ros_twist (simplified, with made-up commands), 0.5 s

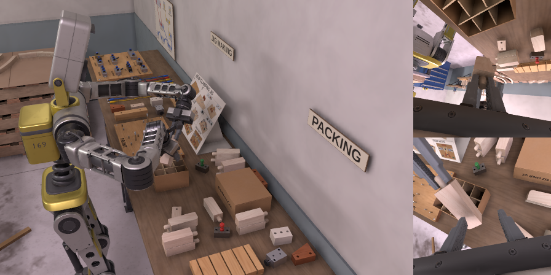R 400 -113 237, 33 42 -85, 57 -80 -17, 58. L 441 -8 251, -48 -58 -66, 74 -67 5, 15. Base. Camera 110 -1416 1136, 27 81 -53, 95 -32 0

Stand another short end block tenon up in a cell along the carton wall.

right_twist: {linear: {x: 0.107, y: -0.105, z: -0.100}, angular: {x: 0.10, y: 0.79, z: -1.47}}
right_gripper: {position: 0.058}
left_twist: {linear: {x: 0.031, y: 0.167, z: 0.038}, angular: {x: 0.44, y: -1.08, z: -0.87}}
left_gripper: {position: 0.000}
cmd_vel: {linear: {x: 0.000, y: 0.000}, angular: {z: 0.000}}
